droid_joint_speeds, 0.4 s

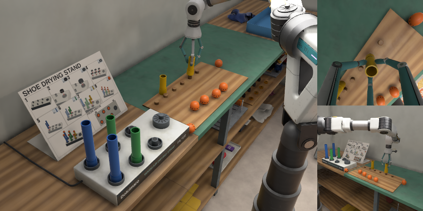R joints 75 110 -99 83 -81 67 8, 223 -717 928, 0 0 -100, -79 61 0, 26, tips 0 -16 199, 18 11 199, -18 11 199. Torso joints 441. Base. Camera 578 773 1742, -10 -80 -58, -99 12 1

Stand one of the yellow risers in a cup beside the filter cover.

[0.03, 0.04, 0.38, 0.52, -0.16, 0.36, 0.54, 0.93, 0.000, 0.000, 0.000, 0.000, 0.000, 0.000, 0.000, 0.000, 0.000, 0.000, 0.000, 0.000, 0.000]
